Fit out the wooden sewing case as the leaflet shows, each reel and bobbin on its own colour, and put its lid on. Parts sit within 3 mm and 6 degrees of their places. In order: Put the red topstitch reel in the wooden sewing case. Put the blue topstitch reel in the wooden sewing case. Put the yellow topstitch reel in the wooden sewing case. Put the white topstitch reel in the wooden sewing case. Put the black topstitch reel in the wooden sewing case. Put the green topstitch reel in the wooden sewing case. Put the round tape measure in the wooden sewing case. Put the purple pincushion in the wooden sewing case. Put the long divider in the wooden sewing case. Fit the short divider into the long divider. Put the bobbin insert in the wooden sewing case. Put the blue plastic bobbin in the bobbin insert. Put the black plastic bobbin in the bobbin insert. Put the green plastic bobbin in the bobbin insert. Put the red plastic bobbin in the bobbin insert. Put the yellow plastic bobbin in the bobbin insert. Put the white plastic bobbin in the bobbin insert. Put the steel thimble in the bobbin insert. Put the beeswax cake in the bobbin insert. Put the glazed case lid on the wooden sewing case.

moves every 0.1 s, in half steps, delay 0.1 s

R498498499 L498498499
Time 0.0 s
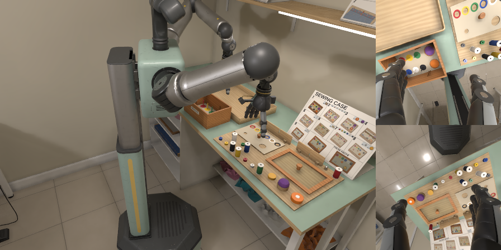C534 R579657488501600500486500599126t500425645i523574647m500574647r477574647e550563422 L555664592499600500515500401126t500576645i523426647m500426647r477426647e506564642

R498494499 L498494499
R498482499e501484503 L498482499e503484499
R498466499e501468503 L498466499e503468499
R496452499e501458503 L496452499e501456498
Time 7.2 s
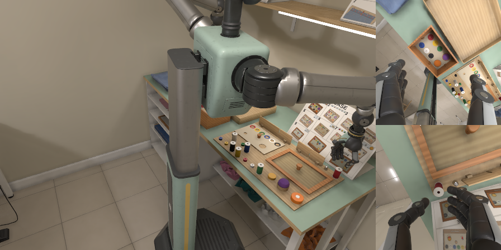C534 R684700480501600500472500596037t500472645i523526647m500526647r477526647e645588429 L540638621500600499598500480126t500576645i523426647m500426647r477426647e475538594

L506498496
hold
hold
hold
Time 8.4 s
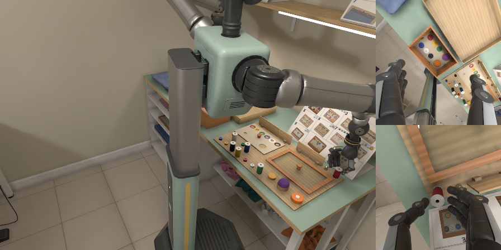C534 R684713480500600500472500596037t500472645i523526647m500526647r477526647e644597433 L541638621500600499598500480126t500576645i523426647m500426647r477426647e476538594

hold
hold
Rt500502500i500497500m500497500r500497500
Rt500506500i500494500m500494500r500494500
hold
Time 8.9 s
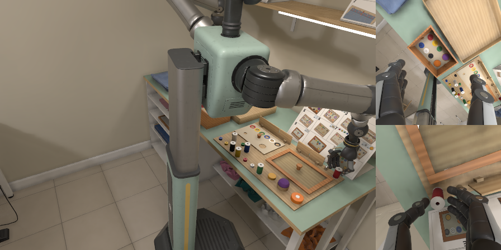C534 R684714480500600500472500596035t500473645i523525647m500525647r477525647e644598434 L541638621500600499598500480126t500576645i523426647m500426647r477426647e476538594

Rt500506500i500494500m500494500r500494500
Rt500506500i500494500m500494500r500494500
Rt500503499i500499499m500498499r500499499
R499496497t500504498i500499499m500497498r500499499
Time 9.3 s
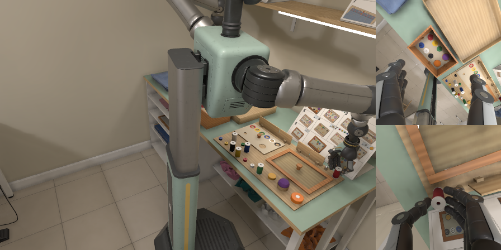C534 R684714480500600500472500596026t500478646i523518647m500521648r477518647e644598434 L541638621500600499598500480126t500576645i523426647m500426647r477426647e476538594

R499480497
R499462497500498500500t500506499i500497500m500493499r500497500
R498454499500490500500t500505499m500493499
R498458499500480500500
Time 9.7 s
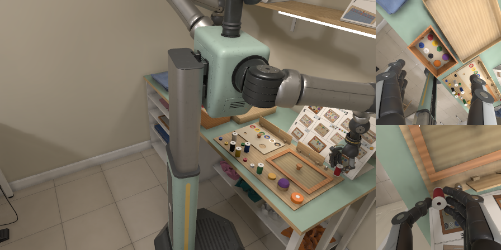C534 R684710480500600500471500596026t500479645i523518646m500522647r477518646e645595432 L541638621500600499598500480126t500576645i523426647m500426647r477426647e476538594

R499468497502472501500
R499478497502466501500
R499482497500462500500
R498484499500462500500e501492503
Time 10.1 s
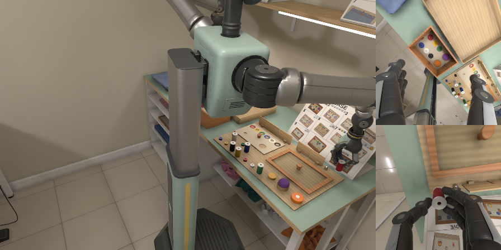C534 R684702480500600500449500586025t500479645i523515646m500522648r477515646e645589430 L541638621500600499598500480126t500576645i523426647m500426647r477426647e476538594

R498484499502464501500
R499486497501464503500
R499484497501464503500
R498484499500464500500e502498501
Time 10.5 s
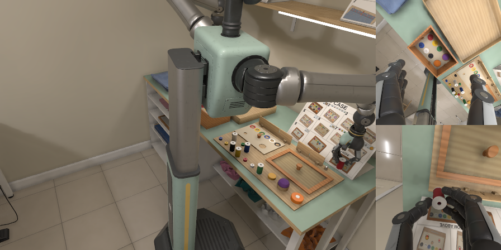C534 R684700480499600501430499571025t500479645i523515646m500522648r477515646e645587430 L541638621500600499598500480126t500576645i523426647m500426647r477426647e476538594

R498484499500464500500
R498486499502464501500
R498484499502464501500
R498484499500464500500
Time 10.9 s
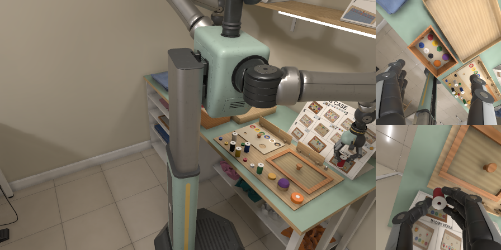C534 R684697481499600501413498549025t500479645i523515646m500522648r477515646e645585430 L541638621500600499598500480126t500576645i523426647m500426647r477426647e476538594

R498484499500464500500e502498501
R498482499499464502500
R499484497499464502500
R497482501502464501500e499492504
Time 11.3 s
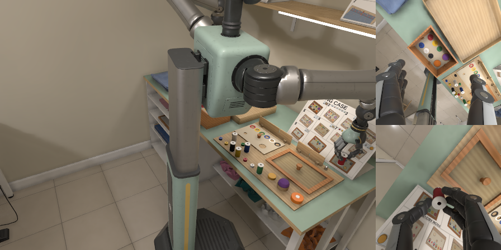C534 R684693481498600500402498520025t500479645i523515646m500522648r477515646e645583430 L541638621500600499598500480126t500576645i523426647m500426647r477426647e476538594

R497476503502466501500e501492498
R496470505500474500500e499488502
R495468513500486500500
R492474514
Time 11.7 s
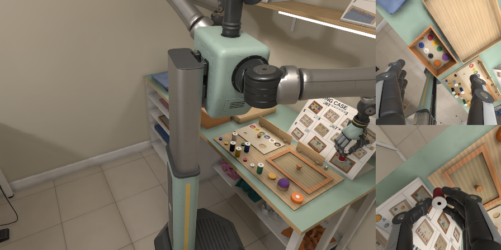C534 R684688482497600500400497498025t500479645i523515646m500522648r477515646e645580430 L541638621500600499598500480126t500576645i523426647m500426647r477426647e476539594

R496482511
R497494503500500500500
hold
hold
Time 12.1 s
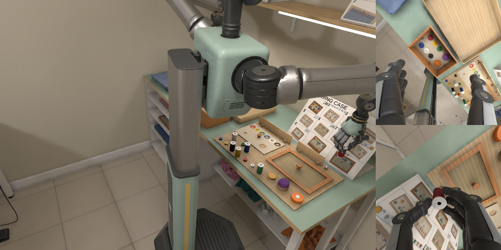C534 R683685485497600500400497497025t500479645i523515646m500522648r477515646e645578432 L541638621500600499598500480126t500576645i523426647m500426647r477426647e476539594

hold
hold
B500501502
B498504508
B496508517
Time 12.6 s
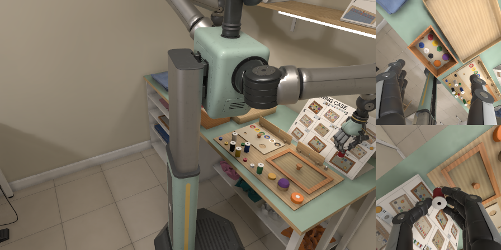C534 R683685485497600500400497497025t500479645i523515646m500522648r477515646e645578432 L541638621500600499598500480126t500576645i523426647m500426647r477426647e475539594

B493512527
B491516536
B489520544
Rm500492498 B487523551
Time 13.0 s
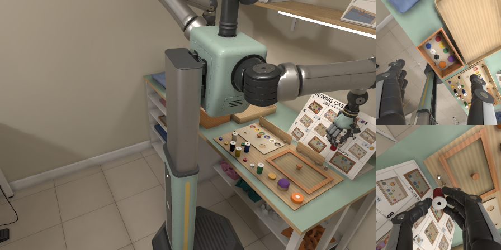C534 R679685501497600500401497489025t500479645i523515646m500522648r477515646e644578445 L527638625500600499599500488126t500576645i523426647m500426647r477426647e463539594

B485526558
B483529565
B482531570
B480532574
